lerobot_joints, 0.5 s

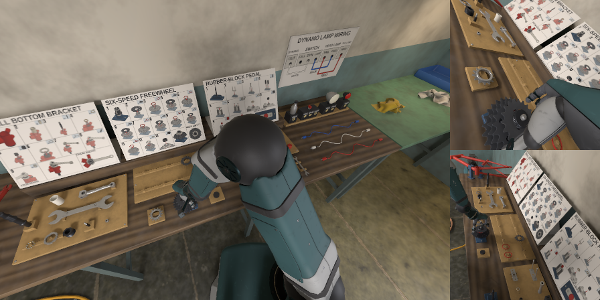R joints -53 30 130 -18 -1, 332 390 80, 2 0 -100, 59 81 1, 61, tips 15 -5 125, 15 99 125, 7 44 73. Torso joints 669. Base. Camera 17 181 796, 64 7 -77, 10 -99 0
{"j1.pos": -53.4, "j2.pos": 30.1, "j3.pos": 129.9, "j4.pos": -17.7, "j5.pos": -1.0, "grip.pos": 64, "thumb_x.pos": 14.9, "thumb_y.pos": -4.9, "thumb_z.pos": 124.5, "index_x.pos": 15.2, "index_y.pos": 99.3, "index_z.pos": 125.4, "middle_x.pos": 6.6, "middle_y.pos": 43.8, "middle_z.pos": 73.4, "t1.pos": 668.6, "forward.pos": 0.0, "left.pos": 0.0, "turn_left.pos": 0.0}

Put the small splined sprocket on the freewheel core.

{"j1.pos": -51.0, "j2.pos": 30.6, "j3.pos": 133.4, "j4.pos": -28.8, "j5.pos": -0.2, "grip.pos": 65, "thumb_x.pos": 15.0, "thumb_y.pos": -5.1, "thumb_z.pos": 124.5, "index_x.pos": 15.3, "index_y.pos": 99.3, "index_z.pos": 125.4, "middle_x.pos": 6.6, "middle_y.pos": 43.8, "middle_z.pos": 74.1, "t1.pos": 668.6, "forward.pos": 0.0, "left.pos": 0.0, "turn_left.pos": 0.0}
